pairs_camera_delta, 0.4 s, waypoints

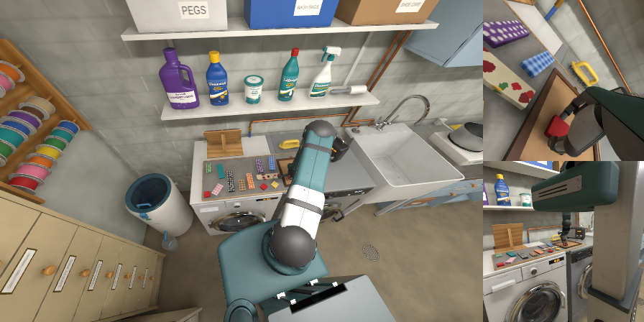R 332 95 1089, 21 61 76, 12 -79 60, 22, tips 15 21 124, 16 71 125, 7 44 67. Base. Camera 958, 0 -61 -79

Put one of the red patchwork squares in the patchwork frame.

position x=-1 y=+5 z=+5 rotation rx=+0.0 ry=+0.8 rz=-16.1 grip=-15 thumb thumb_x=+2 thumb_y=+5 thumb_z=-1 index index_x=+0 index_y=-5 index_z=-1 middle middle_x=+0 middle_y=+0 middle_z=+0 | base forward=+0 left=+0 turn_left=+0.0
